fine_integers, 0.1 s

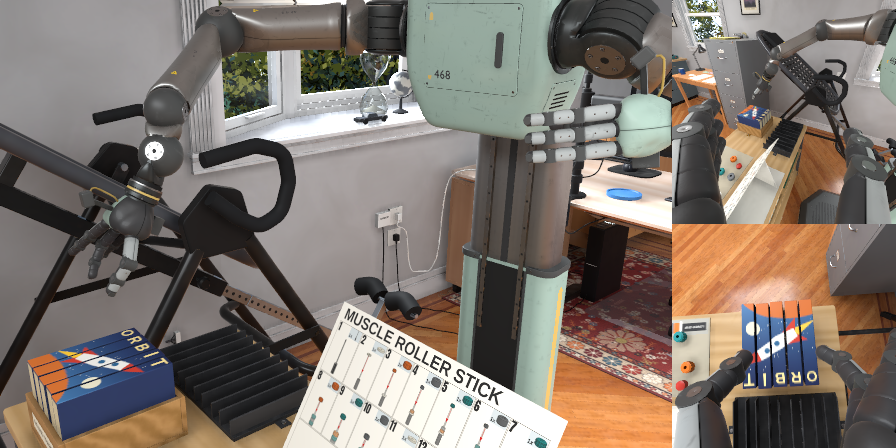R 704 -340 1032, 52 -8 -85, -13 -99 1, 69, tips 0 -44 145, 23 103 129, 0 42 146, -23 103 129. L 353 269 1318, 25 -95 -16, -97 -25 -5, 126, tips 0 76 145, 23 -74 147, 0 -74 147, -23 -74 147. Base. Camera 1181 652 1485, -69 -65 -33, -68 73 0
70376,-34022,103249,29746,-1978,8489,6850,0,-4380,14464,2303,10275,12902,0,4240,14647,-2303,10263,12896,35292,26876,131779,15084,-12209,13339,12610,0,7575,14485,2303,-7409,14653,0,-7409,14653,-2303,-7409,14653,0,0,0

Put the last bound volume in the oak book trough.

70356,-34035,103211,29552,-2037,9261,6902,0,-4441,14463,2303,10218,12909,0,4273,14646,-2303,10288,12854,35326,26859,131776,15089,-12222,13346,12610,0,7576,14485,2303,-7410,14652,0,-7410,14652,-2303,-7410,14652,4,2,1
